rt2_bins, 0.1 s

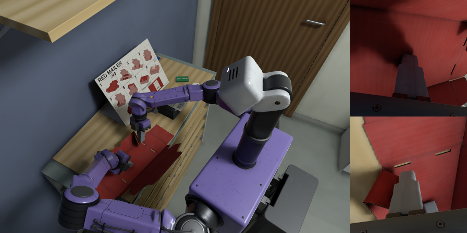R 534 -54 917, -20 25 -95, -98 1 21, 0. L 499 74 887, 0 -51 -86, -2 -86 51, 0. Base. Camera 3 406 1927, 37 -52 -77, -80 -60 2

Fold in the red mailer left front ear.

0 129 129 130 128 128 128 255 128 128 128 128 128 128 255 128 128 128
